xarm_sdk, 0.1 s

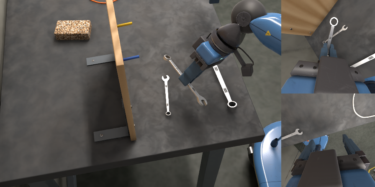R 453 -354 131, 0 0 -100, 0 -100 0, 94. L 558 -57 94, 59 13 -80, -59 -60 -53, 9. Camera 650 489 853, 3 -56 -83, -100 4 -7
right.set_servo_cartesian([453.3, -354.0, 130.9, 180.0, -0.1, 0.0])
right.set_gripper_position(850)
left.set_servo_cartesian([557.8, -57.3, 93.5, -146.3, -16.3, -55.0])
left.set_gripper_position(85)

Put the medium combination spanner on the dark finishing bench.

right.set_servo_cartesian([453.3, -354.0, 131.0, 180.0, -0.1, 0.0])
left.set_servo_cartesian([551.2, -53.6, 81.9, -151.2, -11.0, -59.4])
left.set_gripper_position(0)
